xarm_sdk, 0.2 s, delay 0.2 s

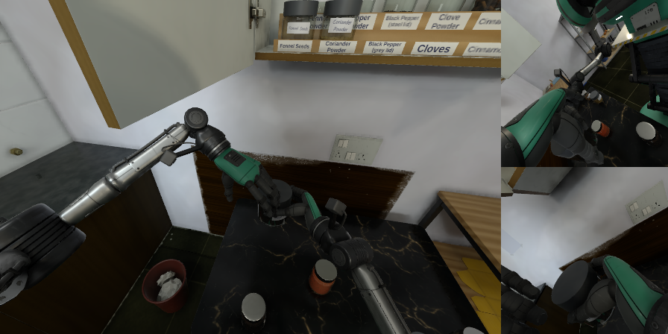R 475 -72 1074, 43 86 -27, 89 -45 0, 85, tips 15 -6 125, 21 93 126, 3 95 126, -13 95 122, -28 90 109. L 411 4 1127, -8 -22 -97, 55 80 -23, 96, tips 15 15 122, 21 -108 123, 3 -108 125, -12 -109 121, -28 -104 103. Base. Head 0 36. Camera 95 0 1469, 81 0 -59, 0 -100 0
right.set_servo_cartesian([475.5, -72.1, 1073.7, 179.0, -74.3, 64.2])
right.set_gripper_position(754)
right.move_thumb(14.7, -6.1, 124.6)
right.move_index(20.7, 93.0, 125.6)
right.move_middle(3.3, 95.1, 125.6)
right.move_ring(-12.8, 95.3, 121.6)
right.move_little(-27.8, 90.0, 109.0)
left.set_servo_cartesian([410.9, 3.5, 1126.5, -167.0, 3.3, 146.4])
left.set_gripper_position(850)
left.move_thumb(15.3, 15.0, 121.7)
left.move_index(20.9, -108.0, 122.7)
left.move_middle(3.4, -107.9, 124.8)
left.move_ring(-12.3, -108.7, 120.8)
left.move_little(-27.6, -103.8, 102.5)
base.move(0.0, 0.0, 0.0)
head.move(-0.1, 35.5)

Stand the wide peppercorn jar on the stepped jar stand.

right.set_servo_cartesian([495.0, -140.3, 1166.4, 179.5, -74.2, 56.9])
right.set_gripper_position(617)
right.move_thumb(15.4, 42.1, 123.7)
right.move_index(20.0, 65.4, 124.0)
right.move_middle(3.8, 79.7, 124.6)
right.move_ring(-11.8, 87.5, 122.3)
right.move_little(-27.9, 89.8, 109.1)
left.set_servo_cartesian([349.3, 21.6, 1048.0, -165.1, 1.4, 167.9])
left.move_thumb(15.4, 15.1, 121.4)
left.move_index(20.9, -107.6, 122.9)
left.move_middle(3.5, -108.1, 124.8)
left.move_ring(-12.3, -108.9, 120.7)
left.move_little(-28.1, -106.2, 100.4)
base.move(-0.1, 0.0, 0.0)
